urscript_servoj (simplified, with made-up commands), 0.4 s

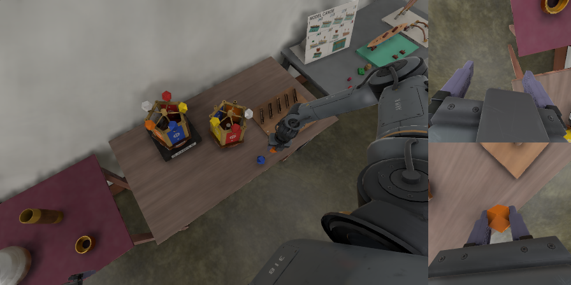R joints 50 75 -111 93 -31 -12 -27, 252 -501 76, 0 0 -100, -76 -65 0, 35. L joints -10 8 12 111 38 -105 7, 341 399 196, 1 0 -100, 82 -58 0, 94. Torso joints 637. Base. Camera 203 -41 956, 29 -28 -92, -69 -72 0
right: servoj([0.8708, 1.3139, -1.9310, 1.6178, -0.5341, -0.2056, -0.4794])
right: rq_move(159)
left: servoj([-0.1820, 0.1314, 0.2052, 1.9401, 0.6712, -1.8359, 0.1226])
left: rq_move(0)
set_torso([0.637])
set_base([0.000, 0.000, 0.0000])

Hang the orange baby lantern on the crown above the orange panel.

right: servoj([0.9341, 1.4169, -1.8837, 1.7409, -0.6458, -0.2292, -0.4755])
right: rq_move(165)
set_base([0.000, 0.000, 0.0001])
